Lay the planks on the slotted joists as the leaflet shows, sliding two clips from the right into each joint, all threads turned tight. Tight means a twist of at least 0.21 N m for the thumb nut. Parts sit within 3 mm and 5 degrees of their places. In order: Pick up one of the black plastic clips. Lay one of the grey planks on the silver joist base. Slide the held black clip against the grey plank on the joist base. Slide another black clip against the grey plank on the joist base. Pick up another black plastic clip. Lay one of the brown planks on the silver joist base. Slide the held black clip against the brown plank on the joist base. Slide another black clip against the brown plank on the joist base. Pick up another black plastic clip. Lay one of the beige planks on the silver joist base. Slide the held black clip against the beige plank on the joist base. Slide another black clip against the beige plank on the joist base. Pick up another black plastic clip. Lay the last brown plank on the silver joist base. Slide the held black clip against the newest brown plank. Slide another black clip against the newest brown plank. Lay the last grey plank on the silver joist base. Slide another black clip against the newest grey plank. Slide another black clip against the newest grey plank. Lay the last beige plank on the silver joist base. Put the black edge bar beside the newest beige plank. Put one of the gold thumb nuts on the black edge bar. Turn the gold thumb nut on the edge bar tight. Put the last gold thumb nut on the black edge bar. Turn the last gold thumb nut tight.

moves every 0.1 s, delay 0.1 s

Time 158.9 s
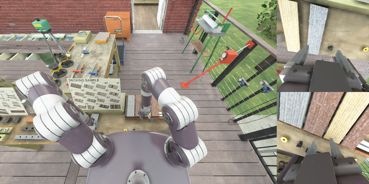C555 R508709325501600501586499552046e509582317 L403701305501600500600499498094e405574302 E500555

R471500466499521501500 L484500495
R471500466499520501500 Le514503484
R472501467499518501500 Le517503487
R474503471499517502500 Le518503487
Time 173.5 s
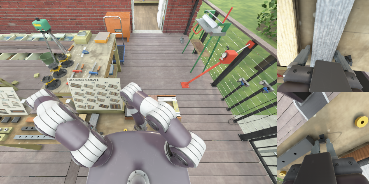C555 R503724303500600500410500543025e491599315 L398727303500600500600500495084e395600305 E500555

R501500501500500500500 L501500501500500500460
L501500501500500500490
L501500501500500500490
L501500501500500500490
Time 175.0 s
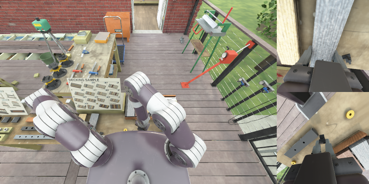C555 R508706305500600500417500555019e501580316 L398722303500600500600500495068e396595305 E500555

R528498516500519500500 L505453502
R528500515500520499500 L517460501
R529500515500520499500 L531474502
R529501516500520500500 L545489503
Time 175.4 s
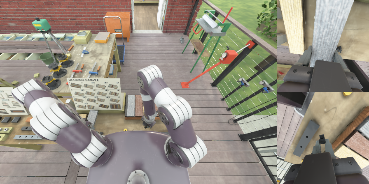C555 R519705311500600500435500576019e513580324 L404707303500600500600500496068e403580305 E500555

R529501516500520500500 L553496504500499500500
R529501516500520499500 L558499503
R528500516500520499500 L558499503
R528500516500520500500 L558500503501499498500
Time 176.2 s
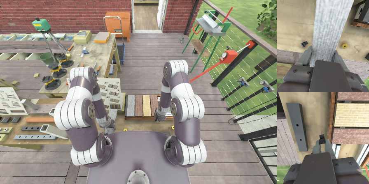C555 R542705323500600499487501599019e541579331 L449706304499600499600501498068e449581324 E500555

R528501515500520500500 L558500504
R527501515500520500500 L558499506501499498500
R527500515500520499500 L557499509
R527499515500520499500 L556499512
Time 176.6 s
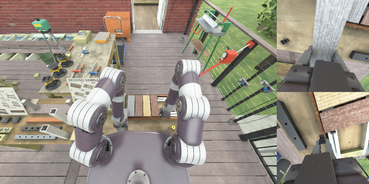C555 R553706329500600500516500599019e553579331 L472706306499600499600501500068e478580318 E500555

R527500515500520500500 L555499516
R527500515500520500500 L554499520
R527500516500519500500 L553499523
R526500516500519499500e510501498 L552499526e525502496
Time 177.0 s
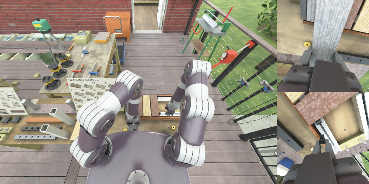C555 R564706335500600500543501590019e562579330 L493706313499600499600501500068e492579311 E500555

R526500515500520500500e509501496 L551499528e525504501
R527500515500520500500 L551499529e522507502
R528500515500520500500 L550499529
R527500515500520500500 L549498529
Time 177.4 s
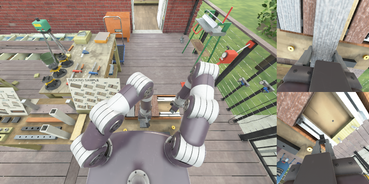C555 R575706341499600500567501574019e570581328 L514707324499600499600501500068e501582311 E500555

R526500515500520500500 L549499529
R526499516501520499500 L549499529
R527500515500520499500 L549499529
R527499515500520500500 L548498528
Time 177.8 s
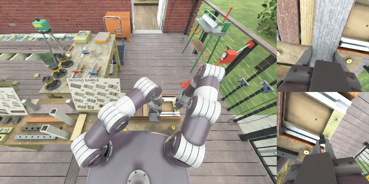C555 R586706348500600500586500551019e576583327 L534707335499600499600501500068e507591312 E500555

R526500515500519500500 L548498528
R526499515500519499500 L546499527
R526500514500520499500 L541502525
R526499515501520500500 L528509517
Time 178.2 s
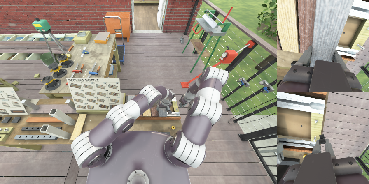C555 R597706354500600500597500525019e581587326 L553707346499600499600501500068e511607312 E500555

R525500514501519500500 L515514510
R520499512500516500500 L505511504
R515500509500512499500
R508499505500506499500
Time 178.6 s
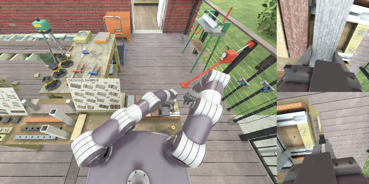C555 R606706358499600500600501502019e585591326 L557712348500600500600500500068e512616312 E500555

hold
L499499501
hold
hold
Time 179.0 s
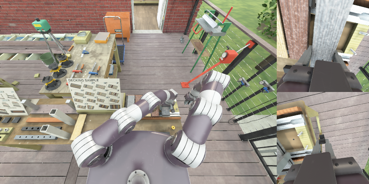C555 R607706359500600500600500501019e586591326 L557712348500600500600500500068e512616312 E500555

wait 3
R498499500 L498498500
hold
hold
R498500500
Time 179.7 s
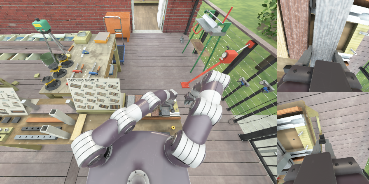C555 R607706359500600500600500501019e585591326 L557711348500600500600500500068e512615312 E500555

hold
L499500501
L499507500501499500500
L499514500
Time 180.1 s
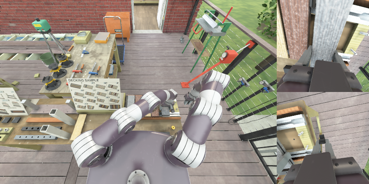C555 R607706359500600500600500501019e585591326 L557713348500600500600500500068e512617312 E500555

L499517500
L499516500501500499510
L499510500501500499507
hold
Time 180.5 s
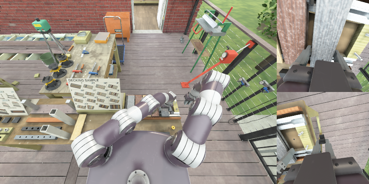C555 R607706359500600500600500501019e585591326 L557719348500600500600500501075e512623312 E500555

L499501500500500500500
hold
hold
hold
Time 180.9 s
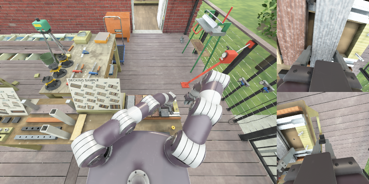C555 R607706359500600500600500501019e585591326 L557719348500600500600500501075e512623312 E500555

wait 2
L499489501
L499478501
L498465500
R498500500 L496460499
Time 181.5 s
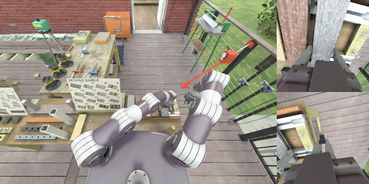C555 R607706359500600500600500501019e585591326 L557711348500600501600500501075e512614312 E500555

R489502500500501500500 L487466497
R476506500 L475480495499500501519
R462510501 L462491492
R452513502 L453497490500500500500
